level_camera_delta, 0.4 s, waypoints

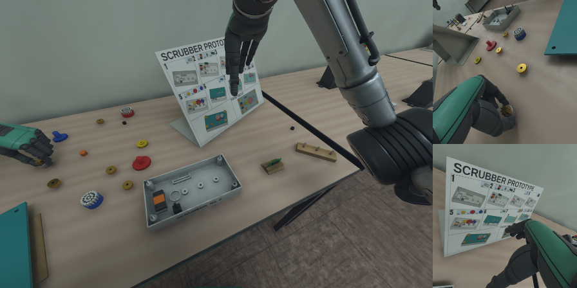R 38 140 352, 0 100 0, 0 0 100, 96, tips 15 -12 123, 21 106 124, 4 106 125, -13 107 122, -28 104 102. L -526 352 262, 1 100 0, -100 1 -9, 12, tips 15 -26 125, 15 -62 126, 6 -44 74, -10 -40 66, -22 -39 60. Base. Head 0 26. Camera 371, 0 72 69, 100 0 0

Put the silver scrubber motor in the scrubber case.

R500500500 L508469498500501500488t502481494i503518493m500500497r500500497l501500498 B500500500
